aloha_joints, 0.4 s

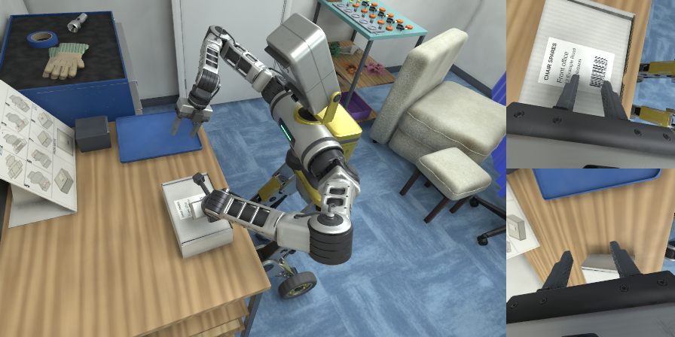R joints 121 54 -102 128 -91 80 -20, 408 -176 180, 42 3 -91, -90 -6 -42, 60. L joints -55 134 47 116 -48 37 -45, 403 93 100, 4 -58 -82, -100 -7 0, 36. Torso joints 295. Base. Camera 535 646 902, -31 -61 -73, -93 35 10
[-0.960, 2.339, 0.821, 2.023, -0.834, 0.650, -0.794, 0.33, 2.116, 0.940, -1.787, 2.238, -1.588, 1.403, -0.341, 0.55, 0.295, 0.000, 0.000, 0.000]

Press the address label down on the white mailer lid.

[-0.986, 2.332, 0.816, 2.017, -0.847, 0.644, -0.810, 0.33, 2.115, 0.938, -1.788, 2.235, -1.589, 1.402, -0.342, 0.55, 0.295, 0.000, 0.000, 0.000]
